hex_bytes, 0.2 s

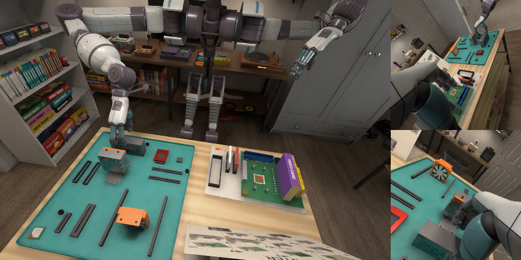R -272 579 584, 0 100 0, -15 0 -99, 62, tips 21 17 153, 34 99 155, 9 99 154. L 485 309 759, 0 100 0, 75 0 66, 119, tips 21 12 152, 34 -127 155, 9 -129 155. Base. Camera 694, 4 67 74, 100 -7 0

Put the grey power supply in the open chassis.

8088068E08008008007B5800800800800800800800800800800800800800800800000800800800800800800800800800800800800
